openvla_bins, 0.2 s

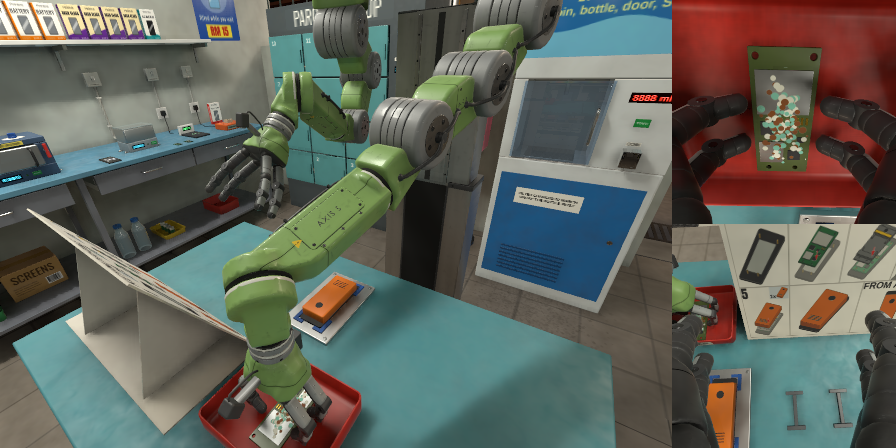R -184 -49 600, -42 89 -19, -80 -26 55, 126, tips 18 -74 147, 18 74 147, -18 74 147, -18 -74 147. L -77 295 488, 5 88 48, -83 -23 51, 53, tips 18 34 134, 18 -35 135, -18 -35 135, -18 35 135. Base. Camera 1357, -5 -88 -48

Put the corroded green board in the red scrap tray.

128 128 128 128 128 128 255 128 128 128 128 128 128 128 128 128 128 128 128 128 113 120 128 128 128 111 128 129 129 128 127 129 128 127 129 128 129 129 128 128 128
